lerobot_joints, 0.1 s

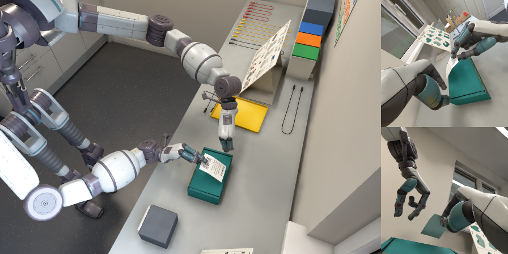R joints 58 20 -80 86 -70 -77 121, 787 47 927, 96 5 -27, 27 -19 94, 0, tips 22 52 152, 25 68 154, 9 55 79. L joints 81 38 -70 72 94 -52 -52, 853 164 920, 16 0 -99, -33 94 -6, 8, tips 21 -38 153, 23 -78 155, 9 -54 93. Torso joints 522. Base. Camera 971 -489 1878, -25 56 -79, 92 38 -1
{"right_j1.pos": 57.6, "right_j2.pos": 20.3, "right_j3.pos": -80.4, "right_j4.pos": 85.6, "right_j5.pos": -70.2, "right_j6.pos": -76.7, "right_j7.pos": 120.6, "right_grip.pos": 0, "right_thumb_x.pos": 22.0, "right_thumb_y.pos": 51.9, "right_thumb_z.pos": 151.6, "right_index_x.pos": 24.7, "right_index_y.pos": 68.4, "right_index_z.pos": 153.8, "right_middle_x.pos": 9.1, "right_middle_y.pos": 55.4, "right_middle_z.pos": 79.4, "left_j1.pos": 81.3, "left_j2.pos": 37.9, "left_j3.pos": -70.5, "left_j4.pos": 71.8, "left_j5.pos": 94.2, "left_j6.pos": -52.1, "left_j7.pos": -51.5, "left_grip.pos": 7, "left_thumb_x.pos": 21.2, "left_thumb_y.pos": -37.7, "left_thumb_z.pos": 153.5, "left_index_x.pos": 23.4, "left_index_y.pos": -77.9, "left_index_z.pos": 154.6, "left_middle_x.pos": 8.6, "left_middle_y.pos": -54.4, "left_middle_z.pos": 92.9, "t1.pos": 522.0, "forward.pos": 0.0, "left.pos": 0.0, "turn_left.pos": 0.0}

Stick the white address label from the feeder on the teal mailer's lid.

{"right_j1.pos": 57.8, "right_j2.pos": 19.0, "right_j3.pos": -80.3, "right_j4.pos": 84.6, "right_j5.pos": -70.0, "right_j6.pos": -76.4, "right_j7.pos": 120.3, "right_grip.pos": 0, "right_thumb_x.pos": 22.4, "right_thumb_y.pos": 56.2, "right_thumb_z.pos": 150.1, "right_index_x.pos": 26.1, "right_index_y.pos": 63.5, "right_index_z.pos": 151.6, "right_middle_x.pos": 9.1, "right_middle_y.pos": 55.4, "right_middle_z.pos": 79.2, "left_j1.pos": 81.3, "left_j2.pos": 38.0, "left_j3.pos": -70.6, "left_j4.pos": 72.5, "left_j5.pos": 93.3, "left_j6.pos": -51.2, "left_j7.pos": -50.4, "left_grip.pos": 7, "left_thumb_x.pos": 21.1, "left_thumb_y.pos": -37.7, "left_thumb_z.pos": 153.3, "left_index_x.pos": 23.1, "left_index_y.pos": -78.3, "left_index_z.pos": 154.7, "left_middle_x.pos": 8.0, "left_middle_y.pos": -54.3, "left_middle_z.pos": 92.4, "t1.pos": 521.4, "forward.pos": -0.1, "left.pos": 0.1, "turn_left.pos": 0.0}
